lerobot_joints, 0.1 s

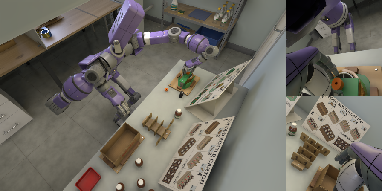R joints 152 83 -71 127 94 -97 44, 410 -305 238, 0 0 -100, 100 0 0, 96, tips 15 -12 123, 21 106 124, 4 106 125, -13 107 122. L joints 139 38 -104 51 132 -115 -125, 548 276 101, 0 -1 -100, 81 58 -1, 32, tips 15 -23 125, 23 -70 125, 7 -71 126, -10 -40 66. Torso joints 263. Base. Camera 794 -569 935, -38 46 -81, 80 60 -3
{"right_j1.pos": 152.3, "right_j2.pos": 83.0, "right_j3.pos": -71.0, "right_j4.pos": 127.4, "right_j5.pos": 93.8, "right_j6.pos": -97.2, "right_j7.pos": 44.4, "right_grip.pos": 100, "right_thumb_x.pos": 15.0, "right_thumb_y.pos": -12.0, "right_thumb_z.pos": 123.1, "right_index_x.pos": 21.1, "right_index_y.pos": 105.6, "right_index_z.pos": 124.2, "right_middle_x.pos": 4.0, "right_middle_y.pos": 106.3, "right_middle_z.pos": 125.3, "right_ring_x.pos": -12.5, "right_ring_y.pos": 106.7, "right_ring_z.pos": 121.6, "left_j1.pos": 139.0, "left_j2.pos": 37.5, "left_j3.pos": -103.9, "left_j4.pos": 50.8, "left_j5.pos": 131.6, "left_j6.pos": -115.1, "left_j7.pos": -124.9, "left_grip.pos": 34, "left_thumb_x.pos": 14.9, "left_thumb_y.pos": -23.0, "left_thumb_z.pos": 124.6, "left_index_x.pos": 23.3, "left_index_y.pos": -70.1, "left_index_z.pos": 125.2, "left_middle_x.pos": 6.6, "left_middle_y.pos": -70.6, "left_middle_z.pos": 125.5, "left_ring_x.pos": -9.9, "left_ring_y.pos": -40.2, "left_ring_z.pos": 65.6, "t1.pos": 263.0, "forward.pos": 0.0, "left.pos": 0.0, "turn_left.pos": 0.0}

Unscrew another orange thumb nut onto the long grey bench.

{"right_j1.pos": 153.5, "right_j2.pos": 82.8, "right_j3.pos": -71.7, "right_j4.pos": 127.1, "right_j5.pos": 94.1, "right_j6.pos": -97.5, "right_j7.pos": 44.4, "right_grip.pos": 100, "right_thumb_x.pos": 14.9, "right_thumb_y.pos": -12.0, "right_thumb_z.pos": 123.1, "right_index_x.pos": 21.1, "right_index_y.pos": 105.6, "right_index_z.pos": 124.3, "right_middle_x.pos": 3.9, "right_middle_y.pos": 106.3, "right_middle_z.pos": 125.3, "right_ring_x.pos": -12.6, "right_ring_y.pos": 106.7, "right_ring_z.pos": 121.6, "left_j1.pos": 141.4, "left_j2.pos": 35.3, "left_j3.pos": -111.0, "left_j4.pos": 50.2, "left_j5.pos": 133.8, "left_j6.pos": -115.1, "left_j7.pos": -131.6, "left_grip.pos": 33, "left_thumb_x.pos": 15.0, "left_thumb_y.pos": -23.2, "left_thumb_z.pos": 124.7, "left_index_x.pos": 23.3, "left_index_y.pos": -70.1, "left_index_z.pos": 125.2, "left_middle_x.pos": 6.1, "left_middle_y.pos": -70.4, "left_middle_z.pos": 125.5, "left_ring_x.pos": -10.2, "left_ring_y.pos": -40.4, "left_ring_z.pos": 65.5, "t1.pos": 260.2, "forward.pos": 0.0, "left.pos": 0.0, "turn_left.pos": 0.0}
